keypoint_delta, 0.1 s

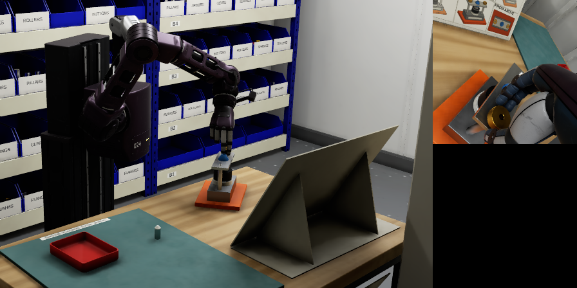R 53 633 1887, 0 100 0, -6 0 -100, 29, tips 13 18 105, 20 60 105, 6 60 105, -8 34 55, -18 33 50. Base. Camera 759, 1 31 95, 100 -4 0

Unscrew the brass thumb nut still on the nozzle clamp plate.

R501499501499501492500501506t500506500i500495500m500495500r500500500l500500499 B500500500
